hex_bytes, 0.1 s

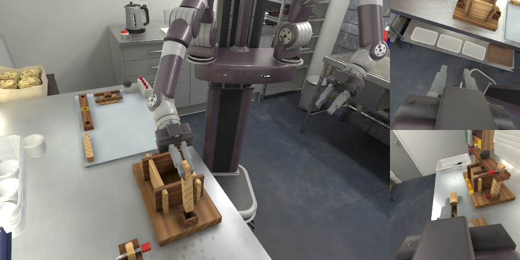R -7 444 448, 36 36 -86, -93 5 -37, 14. L 452 400 717, -57 75 -34, -51 0 86, 36. Base. Camera 673, 2 58 81, 100 -4 0

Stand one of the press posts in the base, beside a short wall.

7FD7F980C7FC7F67D8FFF8008008008008008009E4800800800
